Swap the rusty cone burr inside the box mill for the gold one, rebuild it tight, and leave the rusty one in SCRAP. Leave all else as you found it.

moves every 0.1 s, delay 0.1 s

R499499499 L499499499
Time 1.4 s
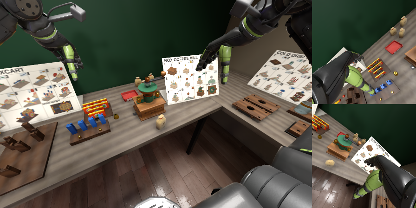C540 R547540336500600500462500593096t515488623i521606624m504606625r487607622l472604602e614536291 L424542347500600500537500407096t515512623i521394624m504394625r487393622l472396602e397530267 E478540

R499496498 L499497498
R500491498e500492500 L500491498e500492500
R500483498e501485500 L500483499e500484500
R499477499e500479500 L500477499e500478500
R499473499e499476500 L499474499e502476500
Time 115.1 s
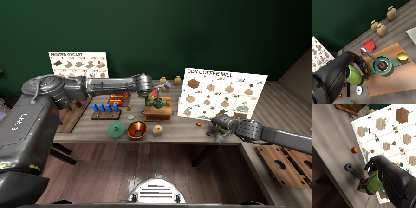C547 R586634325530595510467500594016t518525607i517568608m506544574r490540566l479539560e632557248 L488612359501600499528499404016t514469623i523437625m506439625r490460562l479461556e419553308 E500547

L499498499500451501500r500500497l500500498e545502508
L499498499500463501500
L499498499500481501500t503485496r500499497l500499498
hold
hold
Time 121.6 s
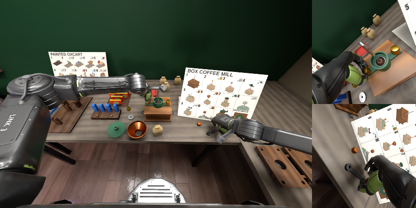C547 R587633325530595510467500594016t518525607i517568608m506544574r490540566l479539560e632557248 L488612359500600499501499400017t514469624i524438625m506437624r490460563l479460557e414551306 E500547

L500498500501442501500r500500497l500500498e552498513
L500498500501449501500
L499498499500460501500t504482494r500499497l500499498e537506505
L499498499500477501500
Lt505482494i499509497r500499498l500499498
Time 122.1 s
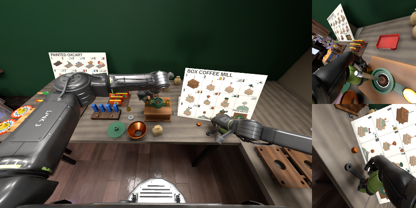C547 R586634325530595510467500594016t518525607i517568608m506544574r490540566l479539560e631557248 L488613359500600500579500439017t514470624i523438626m505438625r490460559l479460554e437554312 E500547

L499498499500499500500
Lr500499498l500499498
L499498500500501500500t503487496i499506498m500505498r500499499
L499498500500505500500t500496499i500502499m500501499r500500501l500500501
L499497499500512500500t500501500i500499500m500499500
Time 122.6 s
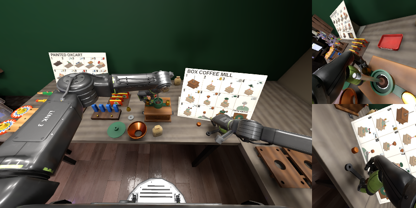C547 R586634325530595510467500594016t518525607i517568608m506544574r490540566l479539560e632557249 L488613359500600500580500440017t514470624i524438626m505438625r490458556l478458551e439554312 E500547

L499498500500528500500t500503500i500497500m500496500e476493497
L499498500500544500500t500505500i499494500m500495500
L498499499499553500500t500505500i500494500m500495500r500501503l501502503e455491490
L498500498499557499500t501502500i500496500m501497500r500502503
L498499498500557499500i500499500r500501505l500501502
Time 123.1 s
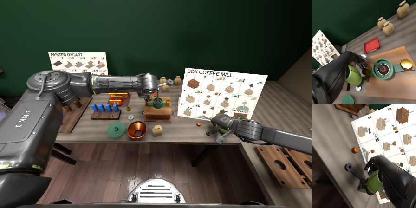C547 R586634325530595510467500594016t518525607i517568608m506544574r490540566l479539560e632557248 L488612359499600499522500402029t514476624i524431626m505432625r491460560l479460554e424550310 E500547

L499499498500556499500t501494500i500506500m501504501r499500506l500500505e464496485
L499500499500549500500
L499498500500540499500t500495500i500506500m500505500
L499499499500521499500t500496500i500505500m500505500
L499499500500500499500t500496499i500503499m500503499r500500499
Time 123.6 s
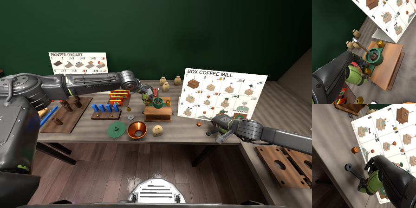C547 R587634325530595510467500594016t518525607i517568608m506544574r490540566l479539560e632557248 L488612359499600500439499421020t515472625i524436626m507436626r490460566l479461560e407550303 E500547

L499500499500479499500t501489497i499505498m499505498r500500497l500500498
L499500498500464500500t501482494i498508497m499507496l501500497
L499499499500454500500t502483495r500500497
L500499500500446500500i499509497m500509497r500500497l501499497
L500499500501442500500t502484495r500500497e545502516
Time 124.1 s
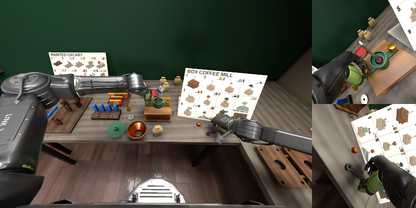C547 R586634325530595510467500594016t518525607i517568608m506544574r490540566l479539560e632557249 L488612359500600499491499400017t515469624i524438625m506438625r490460563l479461557e412550306 E500547

L499499499501441500500m500508497r500500497l500500498
L499498499500446500500r500499497l500500498e549505511
L499499499500454500500i498507498r500500498
L499499499500471501500t501492498i499503499m500504499
L499499499499493500500t501500500i500499500m500499500r500500502l500500501
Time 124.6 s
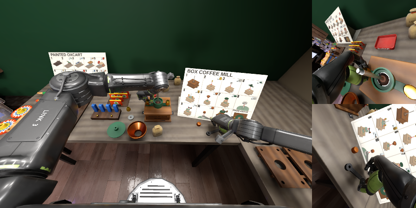C547 R586634325530595510467500594016t518525607i517568608m506544574r490540566l479539560e631557248 L488612359500600501576500435016t514470624i524439625m506438625r490460559l478460554e435552312 E500547

L499499499499516500500t500502500i500498500m500498500r500500502
L499499500500536500500t500504500i500496500m500496500e472490496
L498499500500549500500t500504500i500496500m500496500
L498499499500556499500
L499499498500558499500i500498500m500497500r500500502l501500501e453496485
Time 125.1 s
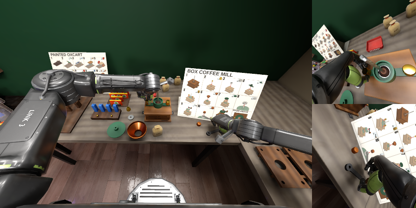C547 R586634325530595510467500594016t518525607i517568608m506544574r490540566l479539560e632557248 L488612359499600500532500405026t514474624i524434625m506433626r490460561l478460555e426550310 E500547

L499499498500557500500i500498500l500500502
L500499499500553500500t501494500i499504500m500506500r500500505l501501505e471495487
L500499500500546499500m500506500
L499498500500531498500m500506500
L499499500500510498500i500499500m500504500
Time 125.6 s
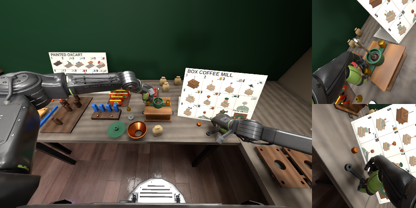C547 R587634325530595510467500594016t518525607i517568608m506544574r490540566l479539560e632557248 L488612359499600500442499418020t515471624i524436625m506436626r490460566l479461560e408548303 E500547

L499499499500489499500t500495498i500502499m500503498r500500499l500500499
L499499498500471500500t500488496i499506498m500505497r500500497l500500497
L500499499500459500500t501486496i499508498m500506497
L501499499500450500500t501490497i499507498m500505498r500500497l501500497
L500498499501444500500t502488497m500506498r500500497l501499497
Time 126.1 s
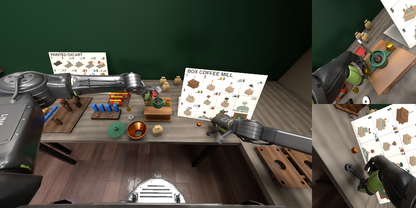C547 R587634325530595510467500594016t518525607i517568608m506544574r490540566l479539560e632557248 L488612359500600499481499402016t514469624i524436625m506438625r490460563l479461557e411549305 E500547

L500498500501441500500t503486496i499507498e547503515
L500498500500443500500m499507497r500500497l500500498
L500498499500450501500t504484495r500500497l500500498
L500498499500461501500t503489497i499504499m500504498r500500498e537504505
L499498499t501497500i500501500m501501500r500500501l500500501
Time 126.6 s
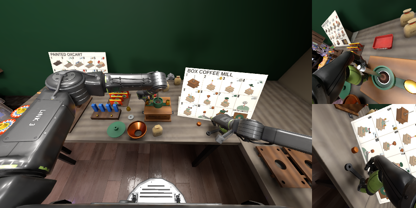C547 R586633325530595510467500594016t518525607i517568608m506544574r490540566l479539560e632557248 L488612359500600500572500431016t513469624i524437625m506439625r490460559l479460553e433551312 E500547

L499498499500504500500t500502500i500499500m501499500
L499498500500527500500t500504500i500497500m500497500
L499499500500544500500t500504500i500496500m500496500r500500501
L499499499499553500500i500498500e455492490
L498500499499557500500
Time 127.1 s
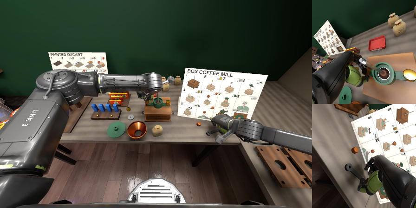C547 R586634325530595510467500594016t518525607i517568608m506544574r490540566l479539560e632557248 L488612359500600500542500409024t513473624i524433625m506435625r490461561l479460555e429550311 E500547

L499499499500557500500t501501500i500499500m500497500r500500502l500500502
L499499499500555499500t502495500i499504500m500505500r500499505l500501505e464496485
L499499499500549499500m500505500
L498498500500540499500
L499500500500521499500t501500500m500501500
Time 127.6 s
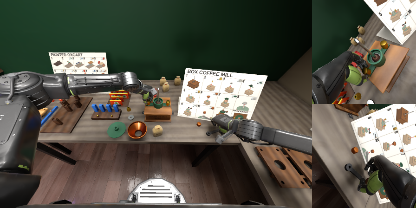C547 R587634325530595510467500594016t518525607i517568608m506544574r490540566l479539560e632557248 L488612359499600500447499415019t515471624i524436625m506437625r490460566l478461559e409548304 E500547

L500499499500500499500t501495499i500503499m500502499l500500499
L499499498500479499500t501488497i499506499m500505498r500500497l501500497
L499499499500464500500t501483495i499508498m499507497
L500499499500454500500t502485495l501499497
L500499499500446500500t503484495i499509497m499509497r500500497l501499497
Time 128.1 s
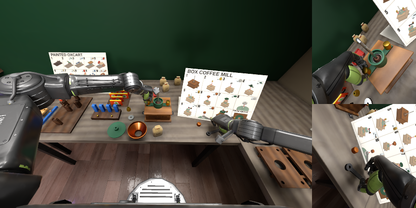C547 R587634325530595510467500594016t518525607i517568608m506544574r490540566l479539560e632557248 L488612359500600499471499404016t514469624i524437625m506438625r491460563l479461557e410549304 E500547

L500499500501442500500e546499516
L500498500501441501500m500508497r499500497l500500498
L500498499500445501500r499500497l500500498
L500499499500452500500
L499498499500468500500r500499497l500499498e531503504
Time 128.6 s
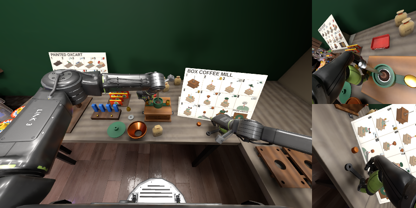C547 R586634325530595510467500594016t518525607i517568608m506544574r490540566l479539560e632557248 L488612359500600500567499426015t513469624i524438625m506439625r490460559l479460553e432550311 E500547

L499498499500486501500
hold
hold
Lr500499499l500499499
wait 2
L500498500t504484495r500498499
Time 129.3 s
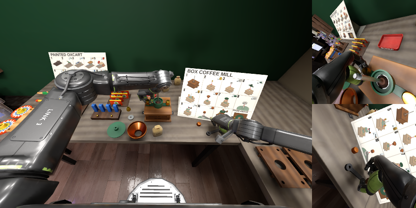C547 R586634325530595510467500594016t518525607i517568608m506544574r490540566l479539560e632557248 L488612358500600500581500441015t513469624i524438625m506439625r490458556l478458551e439551312 E500547

hold
hold
L499498500501504499500t503488497i499506498m500505498
L499498500501511499500t501497499i500502499m500501499r500501500
L499498500500526500500t500501500i500499500m500499500
L499498501500542500500t500503500i500497500m500496500
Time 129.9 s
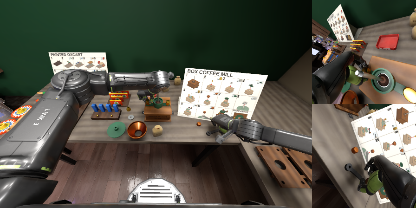C547 R586634325530595510467500594016t518525607i517568608m506544574r490540566l479539560e632557248 L488612359500600500573500431017t514470624i524437625m506439625r490457556l478458551e437551312 E500547

L499499500500553500500t500504500i500495500m500495500e456494491
L499499499500557500500i500496500
L498499498500557499500t499502500e453498484
L498500498499556499500t501494500i499504500m500504500r500502510l501503509e463497485
L499499499500550499500t501494500i499504500e474497488
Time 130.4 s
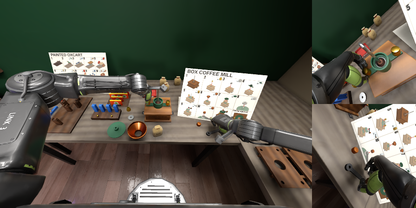C547 R586634325530595510467500594016t518525607i517568608m506544574r490540566l479539560e632557249 L488612359499600499471499404025t514474624i524433625m506434625r490458558l479459552e412548305 E500547

L499498500501541499500
L499499500501526499500t501500500i500504500m501500500
L499499500
Lt500496499i500499500m500501500
Lt500490498i500501499m500504499r500500499l500499498
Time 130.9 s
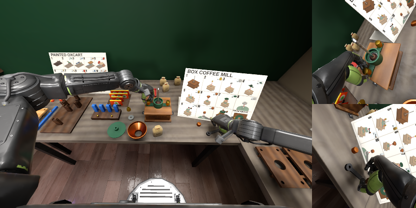C547 R587634325530595510467500594016t518525607i517568608m506544574r490540566l479539560e632557248 L488612359500600501435500424020t515473625i524437625m507437625r490459566l479461560e407549303 E500547

L499497498499497500500t501484496i499504499m499506498r500500497l500500497
L499496499499492500500t501487496l501500497
L500496499500479500500t502488496i499506498m500506497r500500497l501500497
L500496499501465500500t502486496r500500497
L500496499501455500500t502485495i499507497m500507497l500500498
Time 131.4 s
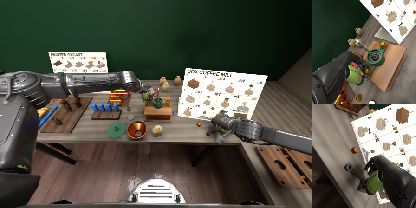C547 R587634325530595510467500594016t518525607i517568608m506544574r490540566l479539560e632557248 L488612359500600499455499411016t515469624i524437625m506439625r491460562l479461556e408548303 E500547

L501496499500447500500t502484495i499507498r500500497l500500498
L501496500501443500500i499508498m499508497l500500498e545500516
L501496500501441500500r499499497l500499498e552501515
L500496500501445500500e549503511
L500496500500452501500e544506507
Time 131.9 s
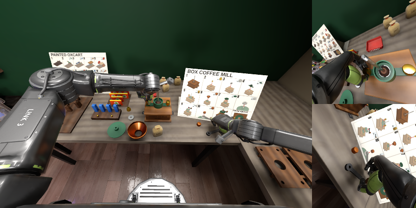C547 R586634325530595510467500594016t518525607i517568608m506544574r490540566l479539560e632557248 L488612359501600500551499414016t513470624i524438625m506439625r490459558l479460553e427549310 E500547

L500495499500467501500t504483495i499506498m500507497r500499498l500499499e532506504
L500494499500485500500e514500501
L499494500500496500500e505497500
Le503497500
hold
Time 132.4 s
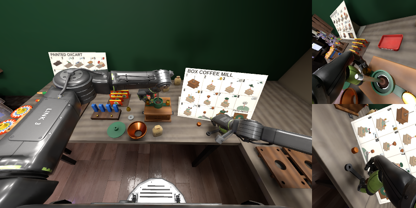C547 R586634325530595510467500594016t518525607i517568608m506544574r490540566l479539560e632557248 L488611358500600500581500441016t514470624i524438625m506439625r490458556l478459551e439550312 E500547

hold
hold
L500497500500504500500t502491498i499503499m500504499r500499500
L499500500500511500500t499500500i500501500m500501500r500500499
L499500500500527499500t500502500i500498500m500498500r500501500
L499500500499543499500t500504500i500496500m500495500r500501500
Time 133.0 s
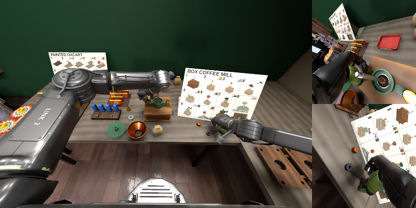C547 R586634325530595510467500594016t518525607i517568608m506544574r490540566l479539560e632557248 L488612359499600500576501435017t514470624i524437625m506439625r490458556l478459551e438550312 E500547

L499500499499552500500t501505500i500494500m500493500r500501502l500501502e456495491
L499500499500556500500i500496500m500493500r500500504
L498500498500558500500t501502500m500496500r500501503l500501505e456497485
L498500498500556499500t501493500i500504500m500505500r500501508l501501507e461496484
L499499499500550499500t501493500m500505500
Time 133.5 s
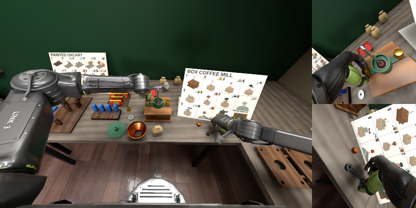C547 R586634325530595510467500594016t518525607i517568608m506544574r490540566l479539560e632557248 L488612359499600500492499400030t514476624i524432625m506430625r490459560l478460554e415548306 E500547

L499498500500542499500i500504500m500505500e485495492
L499499500500526499500t500500499i500504500m500505500
L499498501t500498499i499500500m500501500
Lt500490497i499503499m500503498r500499499l500500499
L499498499t501483496i499505498m500505497r500500497l500500497
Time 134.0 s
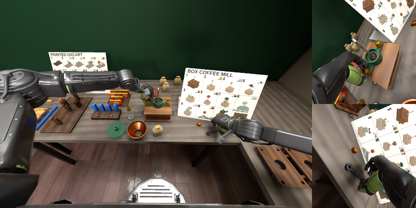C547 R587634325530595510467500594016t518525607i517568608m506544574r490540566l479539560e632557248 L488612359500600500436500424020t516472624i524437625m506438626r490460566l479461560e408546303 E500547

L499497499500497499500t501483495i499506498l501500497e501495500
L500495499500491500500t502483495i499507498m500506498r500500497e505488501
L500495499500480500500r500500497l501499497e509488503
L500496499500468500500i499508498r500500497e515492506
L500496499500459500500r500500497l500500498e522494509
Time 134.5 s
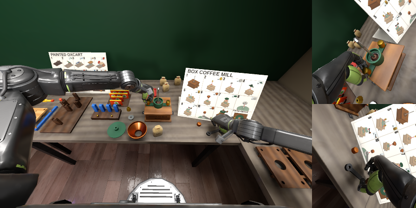C547 R587634325530595510467500594016t518525607i517568608m506544574r490540566l479539560e632557248 L488612359500600499448499414016t515469624i523437625m506438625r490460562l479461556e409543303 E500547

L500496499501450500500r500500497l500500498e534496513
L500496500501444500500e544498515
L500496500501441500500r500499498l500499498e550500514
L500496500500444501500
L500496499500451501500
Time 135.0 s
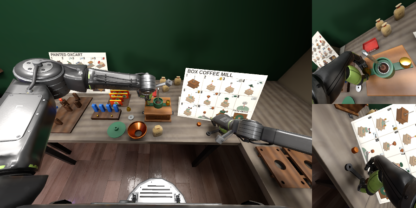C547 R587634325530595510467500594016t518525607i517568608m506544574r490540566l479539560e632557248 L488612359501600500538499408016t514469624i523437625m506438625r491460558l479460553e427542309 E500547

L499495499500463501500t504483495r499499499l500499499
L499495499500481501500
L499497499500494500500
Lt502488497i499506498m500504498r500499499
Lt501489497
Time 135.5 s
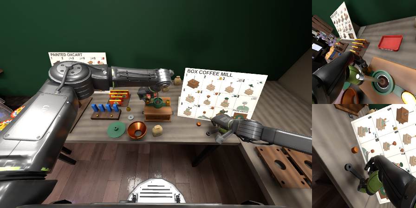C547 R586634325530595510467500594016t518525607i517568608m506544574r490540566l479539560e631557248 L488610359500600500581500441016t516469624i523436625m506438625r490459557l478459551e440545312 E500547

Lr500498499
L499499499
hold
hold
L498499498
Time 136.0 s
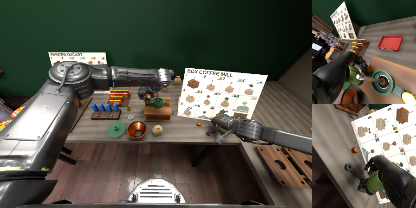C547 R586634325530595510467500594016t518525607i517568608m506544574r490540566l479539560e632557248 L488610359500600500581500441016t516469624i523436625m506438624r490457556l478458551e440545312 E500547

hold
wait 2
Ri500501501
Rt500496506i500507508m499500508
Rt501484515i501520516m498510529
Rt500473517i504530515m499537547
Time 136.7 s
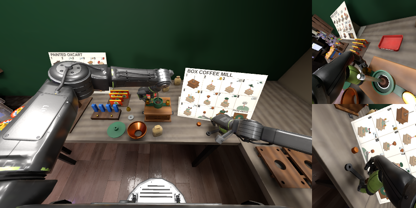C547 R586634325530595510467500594020t518523610i517573614m506543579r490540566l479539560e632557248 L488610358500600500581500441016t516469624i523436625m506438624r490457556l478458551e440545312 E500547

Rt501470510i504526507m500559540
Rt498479502i505513501m502545521
Rt497490499i504505500m502526503
Rt497495499i503504499m501512499
hold
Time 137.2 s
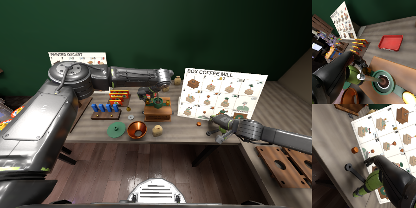C547 R586634325530595510467500594096t516489624i523604625m506600626r490540566l479539560e632557248 L488610358500600500581500441016t516469624i523436625m506438624r490457556l478458551e440545312 E500547

Rm500504500
L499496499
Ri500503499 L499490499m500503499
R497497500t500514501i500492500m500490500 L499484499500501500500
R491494503500502501500t500516501i500489500m500488500 L499483500500504500500e498488498
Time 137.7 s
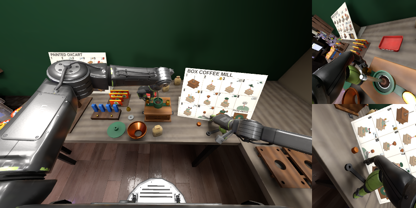C547 R586634325530595510467500594096t515488623i524604625m506606625r490540566l479539560e632557248 L488608358500600500580500441017t516469624i523436625m506438625r490457556l478458551e440544311 E500547

R483489507500504503500t500514501i500488500m500489500 L498483502500508500500t501487496i499507497m500504498
R475484512500505504500t500512500i500489500m500488500 L495481505500513500500t501485495i499508497m500505498
R467480516500507505500t500514500i500488500m500488500 L491482509500516500500t501484495i499509497m500506498
R462477518500508505500t500513500i500488500m500488500 L487487514500518499500
R459475519499508506500t500511500i500489500m500488500 L485495517500519499500
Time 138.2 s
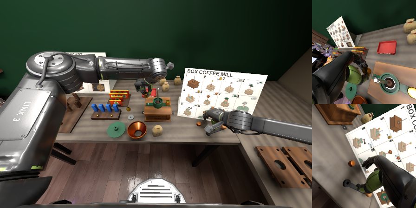C547 R574626331524597508476498597057t515512624i524583626m506585625r490540566l479539560e629556259 L486599362500600500566500425016t516468624i524436625m506438625r490457556l478458551e434538310 E500547

R458475520499509506500t500509500i500488500m500488500 L485502518501518500500
R459476520500509506500t500507500i500495500m500489500e475490541 L486509517501518500500
R459476520500509506500t500502500i500495500m500495500e473488539 L487513515500518500500e483507497
R459476521500509506500t500499500i500498500 L488515513500518500500e484507497
R458477521500509506500t501508498i500493499m500496498r500500498l500500499 L489516512501518500500
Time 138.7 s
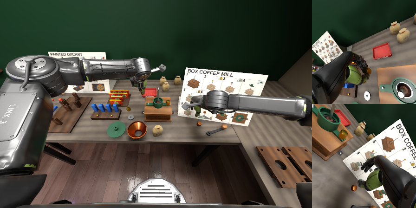C547 R551613342513599503493498600033t515523625i524571626m506571626r490540566l479539560e617551281 L479603371500600499536500407016t516468624i524436625m506438625r490457556l478458551e423540308 E500547

R457479520499509507500t500503499i500498499m500497499r500500499l501500500 L490519511501518499500
R457480520500508507500t501512497i499494498m500494498r500500498l500500498 L491521509500518499500
R458481520500508506500t499497501i500503501m500501501r500500501l500500501 L493522507500518500500
R460484519500507505500i500503501 L495522506501518500500
R464490517500505503500 L495523504501518500500
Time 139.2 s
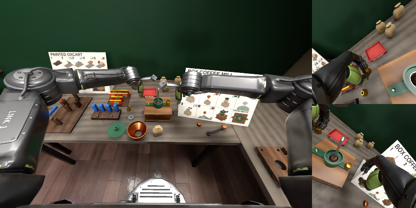C547 R528603353502600500510500600023t515529623i523567625m506567624r490540565l478539559e598547298 L475615377500600499502499400016t516468624i524436625m506438625r490457556l478458551e416547306 E500547

R473499513 L496523503500518500500
R483507508 L498522502500518499500e496513499
R493512503 L500519501501516499500e498509500
R499512500 L500516499501512500500e501510501
L500514498500507500500
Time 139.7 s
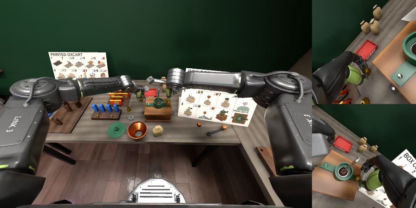C547 R517606359501600500513500599030t515524624i523569625m506569625r490540566l478539560e586548305 L474627379500600500470500405016t516468624i524436625m506438625r490457556l478458551e413554305 E500547

L501511499500503500500
L500512499500501500500
R500499499 L500510499
L500506499
L501502499t501491498i499506499m500504499
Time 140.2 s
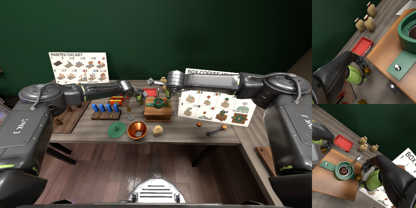C547 R517607359500600500513500599030t515524624i523569625m506569625r490540566l478539560e586550305 L474635379500600500466500406016t516468624i524436625m506438625r490457556l478458551e413560305 E500547

L501501498t500498500i500501500m500501500
Lt500502500i500498500m500498500
Lt500503500i500496500m500496500
Lt500504500i500495500m500495500
Lt500503500
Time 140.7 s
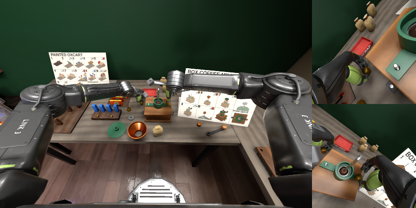C547 R517607359500600500513500599030t515524624i523569625m506569625r490540566l478539560e586550305 L474636379500600500466500406022t516471624i524433625m507435625r490457556l478458551e413560305 E500547

Lt500503500i500499500m500497500r500501502l500501502
Lr500502506l500501503
Lt500502500r500501504l501503504
R501499498 L501498499m500499500r500502506l501501505
Lr500501505
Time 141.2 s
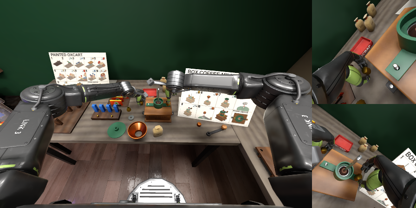C547 R517607359500600500513500599030t515524624i523569625m506569625r490540566l478539560e586550305 L474636379500600500466500406028t515475624i524431625m507431625r490458561l479461555e413560305 E500547

R501499499 Ll500500503
Lr500500502
Lr500500501l500500502
hold
R500499499500504501500
R500500499500509501500
